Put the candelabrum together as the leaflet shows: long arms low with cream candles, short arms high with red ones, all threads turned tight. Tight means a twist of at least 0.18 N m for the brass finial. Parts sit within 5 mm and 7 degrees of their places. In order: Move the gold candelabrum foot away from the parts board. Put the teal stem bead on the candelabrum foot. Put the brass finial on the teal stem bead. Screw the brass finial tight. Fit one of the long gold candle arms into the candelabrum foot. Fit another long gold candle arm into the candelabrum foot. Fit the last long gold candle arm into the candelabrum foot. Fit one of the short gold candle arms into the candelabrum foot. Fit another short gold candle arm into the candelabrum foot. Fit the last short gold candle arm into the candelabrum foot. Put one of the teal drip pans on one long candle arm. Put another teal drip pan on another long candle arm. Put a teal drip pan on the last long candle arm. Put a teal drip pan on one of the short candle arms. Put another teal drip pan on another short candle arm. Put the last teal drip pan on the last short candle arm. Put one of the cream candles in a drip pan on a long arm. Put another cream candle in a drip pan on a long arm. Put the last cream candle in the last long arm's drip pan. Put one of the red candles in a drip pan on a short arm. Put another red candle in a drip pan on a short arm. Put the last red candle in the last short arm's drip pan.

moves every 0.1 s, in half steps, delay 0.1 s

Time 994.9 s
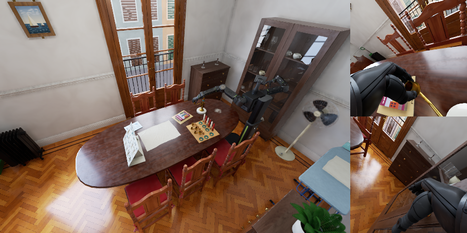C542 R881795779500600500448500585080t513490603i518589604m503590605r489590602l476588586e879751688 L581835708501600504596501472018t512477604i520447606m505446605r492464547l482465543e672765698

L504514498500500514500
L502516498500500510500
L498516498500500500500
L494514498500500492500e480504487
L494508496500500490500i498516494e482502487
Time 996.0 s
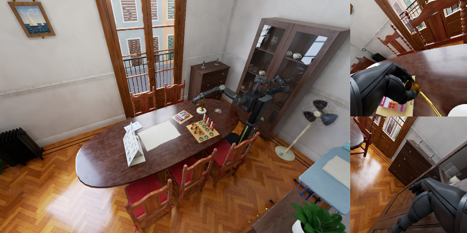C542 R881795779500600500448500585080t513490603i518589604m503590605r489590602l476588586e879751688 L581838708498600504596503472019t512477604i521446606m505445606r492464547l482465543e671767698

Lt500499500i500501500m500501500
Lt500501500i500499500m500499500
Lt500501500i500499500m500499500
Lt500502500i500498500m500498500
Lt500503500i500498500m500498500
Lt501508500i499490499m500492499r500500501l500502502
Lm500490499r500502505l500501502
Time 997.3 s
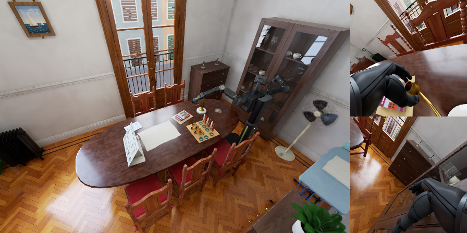C542 R881795779500600500448500585080t513490603i518589604m503590605r489590602l476588586e879751688 L581838708498600504596503472039t513487604i520435605m506435605r492466553l482466548e672766698

L500444496t500499500r500500502l501501502
L500438496
L500450498
L500470498
hold
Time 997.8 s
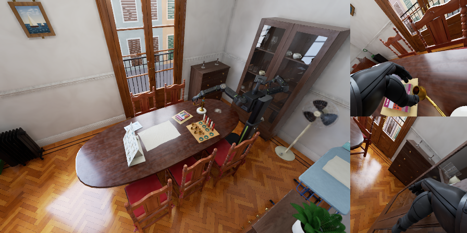C542 R881795779500600500448500585080t513490603i518589604m503590605r489590602l476588586e879751688 L581828708498600504596503472038t513486604i520435605m506435605r492466555l482467550e674762698

hold
L498498496
hold
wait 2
L497504476500498500500t500501500i500499500m500499500
L494510452500494498500e484490485
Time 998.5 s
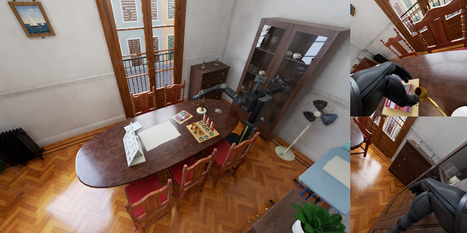C542 R881795779500600500448500585080t513490603i518589604m503590605r489590602l476588586e879751688 L581827708498600504596503472038t513486604i520435605m506435605r492466555l482467550e673761698

L487516418500490498500
L484520391500488498500
L480522371500486498500
L481524361500486498500
L481524359498486496500e450498450
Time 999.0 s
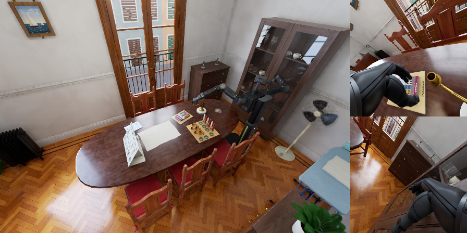C542 R881795779500600500448500585080t513490603i518589604m503590605r489590602l476588586e879751688 L578831689499600504598502480039t513487604i520435605m506434605r492466555l482467550e666759691

L481526357498486496500e448502444
L479526359498486496500e448506440
L479526357498484498500e448514438
L479526359498484498500e448518434
L481526357498484498500e450520430
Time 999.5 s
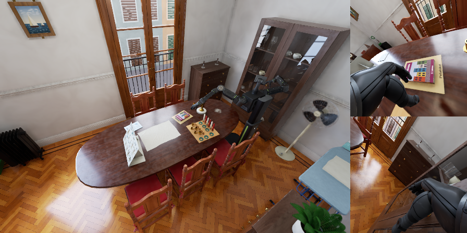C542 R881795779500600500448500585080t513490603i518589604m503590605r489590602l476588586e879752688 L573836659501600503600499490039t513487604i520435605m506434605r492466555l482467550e655761679

L481526359498486498500
L481526359500486498500
L481524359500486498500
L481524357500484498500
L481524357498484498500e463538403
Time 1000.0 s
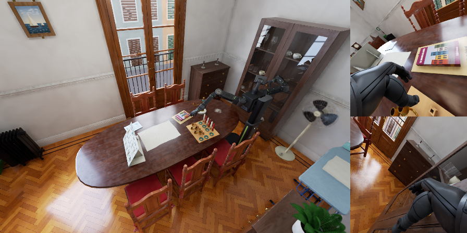C542 R881795779500600500448500585080t513490603i518589604m503590605r489590602l476588586e879751688 L569842630503600503600497501039t513487604i520435605m506434605r492466555l482467550e645768662

L481526359498484498500
L482532369500486498500
L486538385500488500500
L491544420
L494542454
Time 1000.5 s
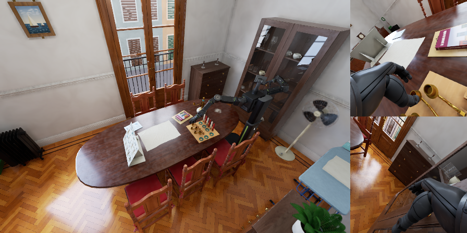C542 R881794779500600500448500585080t513490603i518589604m503590605r489590602l476588586e879751688 L565849602505600503599494511039t513487604i520435605m506434605r492466556l482467550e640778642

L497530482500498502500
hold
hold
hold
hold
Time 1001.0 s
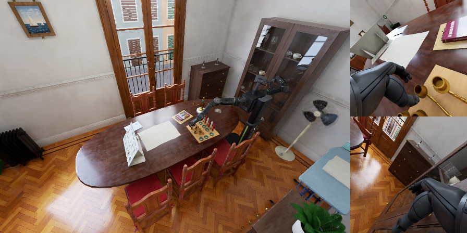C542 R881794779500600500448500585080t513490603i518589604m503590605r489590602l476588586e879751688 L564854599504600503599495512039t513487604i520435605m506434605r492466556l482467550e640781639

hold
hold
L502500502
hold
L502500502
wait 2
L500514500
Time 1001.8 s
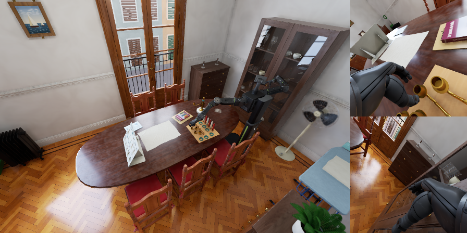C542 R881794779500600500448500585080t513490603i518589604m503590605r489590602l476588586e879751688 L564854599504600503599495512039t513487604i520435605m506434605r492466556l482467550e640781639

L498530500498500500500
L498542498
L498546498
L500542498e501526482
L500534498
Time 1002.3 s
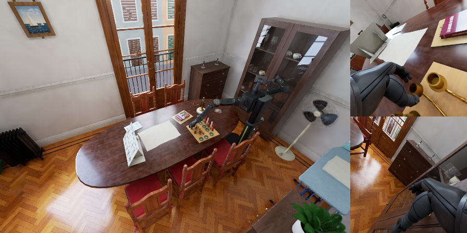C542 R881794779500600500448500585080t513490603i518589604m503590605r489590602l476588586e879751688 L564862599505600502599495512039t513487604i520435605m506434605r492466556l482467550e640786637

L500522498
hold
hold
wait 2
Lt500495500i500505500m500505500
hold
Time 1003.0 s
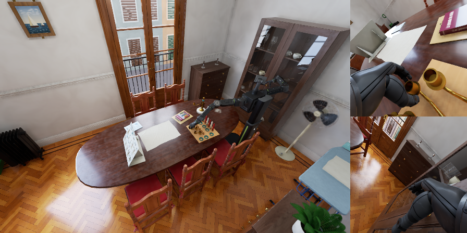C542 R881794779500600500448500585080t513490603i518589604m503590605r489590602l476588586e879752688 L564865599504600502599495512039t513487604i520435605m506434605r492466556l482467550e641788636

Lt500495500m500505500
Lt500496500i500504500m500505500
Lt500496500i500504500m500505500
Lt500496500i500504500m500505500
Lt500496500i500504500m500505500
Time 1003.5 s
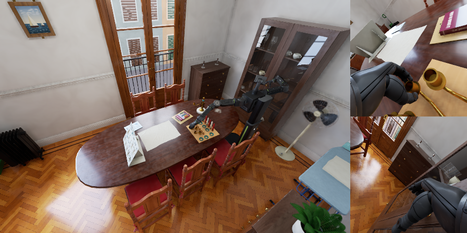C542 R881794779500600500448500585080t513490603i518589604m503590605r489590602l476588586e879752688 L564865599504600502599495512024t513480604i520442605m505443605r492466556l482467550e641788636

Lt500498500i500504500m500505500
Lt500501500i500504500m500500499
Lt500495499i500501500m500503499
Lt501485496i499505498m499507497r500500498l500500498
Lt502478493i499508497m499511496
Lt501483495i499507498m500508497r500500497
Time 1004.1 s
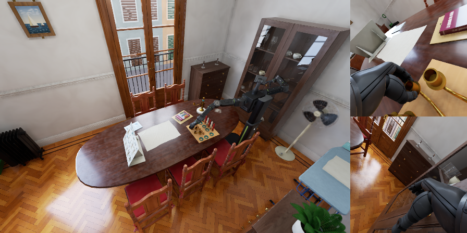C542 R881794779500600500448500585080t513490603i518589604m503590605r489590602l476588586e879752688 L564865599504600502599495512018t513477604i520446605m505446605r492466554l482467549e641788636

Li499507498m500508497l501500498
Lr500500498
Lr500500498l501500498
hold
Lr500500498l500500498
L500498500502500498500
L500492500504500490500r499500498
L498486498509500484500
